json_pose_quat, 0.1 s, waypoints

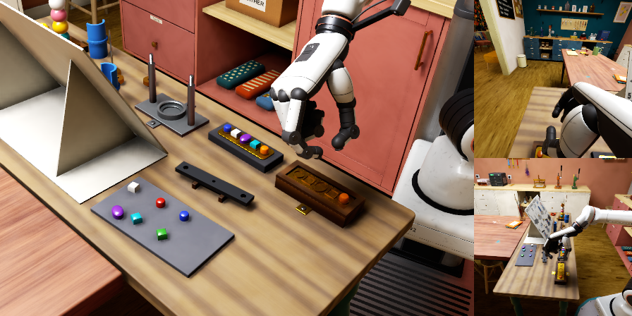R 417 -216 921, 26 43 -86, 85 -53 -1, 11, tips 25 44 155, 25 90 157, 8 62 104, -14 56 91, -30 55 83. Camera 1126 -75 1448, -73 -31 -61, -43 90 6
{"arm": {"position": [0.417, -0.216, 0.921], "rotation": [0.130, -0.844, -0.469, -0.227], "gripper": 0.011, "thumb": [0.025, 0.044, 0.155], "index": [0.025, 0.090, 0.157], "middle": [0.008, 0.062, 0.104], "ring": [-0.014, 0.056, 0.091], "little": [-0.030, 0.055, 0.083]}}

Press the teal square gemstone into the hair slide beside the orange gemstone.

{"arm": {"position": [0.449, -0.258, 0.951], "rotation": [0.102, -0.895, -0.337, -0.274], "gripper": 0.010, "thumb": [0.024, 0.044, 0.154], "index": [0.026, 0.089, 0.157], "middle": [0.008, 0.062, 0.105], "ring": [-0.014, 0.057, 0.094], "little": [-0.030, 0.055, 0.084]}}
